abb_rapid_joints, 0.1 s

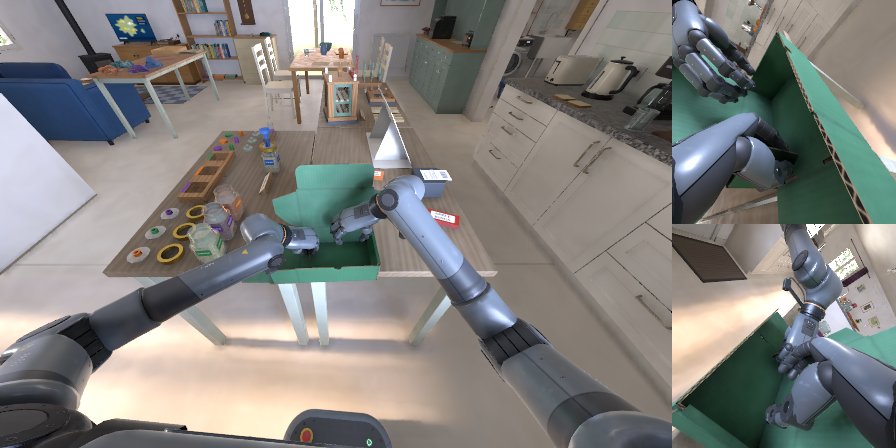R joints 34 21 -27 101 61 -83 -54, 564 -10 925, 24 7 -97, -13 99 4, 49, tips 17 14 124, 27 79 125, 6 80 125, -16 80 121. L joints 25 51 -45 111 46 -46 -21, 571 132 841, 34 10 -93, -37 93 -3, 0, tips 17 -42 121, 24 -56 124, 6 -54 124, -13 -53 121. Torso joints 664. Base. Head 4 45. Camera 128 4 1421, 70 5 -71, 7 -100 0
T_ROB_R: MoveAbsJ [33.7,21.0,-26.6,101.2,61.3,-82.8,-53.9], vmax, fine, tool0;
T_ROB_R: g_MoveTo 49.3;
T_ROB_R: Set_thumb [16.9,13.7,123.9];
T_ROB_R: Set_index [26.5,79.4,124.6];
T_ROB_R: Set_middle [5.6,79.7,124.6];
T_ROB_R: Set_ring [-15.5,79.6,121.3];
T_ROB_L: MoveAbsJ [24.6,51.4,-45.0,111.0,46.4,-45.6,-21.3], vmax, fine, tool0;
T_ROB_L: g_MoveTo 0.0;
T_ROB_L: Set_thumb [17.4,-42.1,121.3];
T_ROB_L: Set_index [24.3,-55.8,123.6];
T_ROB_L: Set_middle [5.6,-54.3,124.1];
T_ROB_L: Set_ring [-13.1,-52.7,120.9];
Set_torso [664.1];
Set_base [0.0,0.0,0.0];
Set_head [3.9,45.4];

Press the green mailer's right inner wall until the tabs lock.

T_ROB_R: MoveAbsJ [30.4,19.5,-28.2,98.3,58.5,-77.8,-58.2], vmax, fine, tool0;
T_ROB_R: g_MoveTo 51.9;
T_ROB_R: Set_thumb [17.0,12.2,123.9];
T_ROB_R: Set_index [27.1,80.4,124.7];
T_ROB_R: Set_middle [5.6,80.7,124.8];
T_ROB_R: Set_ring [-15.2,80.8,121.3];
T_ROB_L: MoveAbsJ [24.5,51.0,-45.9,109.3,46.2,-45.4,-21.9], vmax, fine, tool0;
T_ROB_L: Set_thumb [21.4,-71.4,105.1];
T_ROB_L: Set_index [22.4,-37.7,115.7];
T_ROB_L: Set_middle [5.6,-44.1,119.1];
T_ROB_L: Set_ring [-13.1,-47.5,118.4];
Set_head [3.9,45.5];
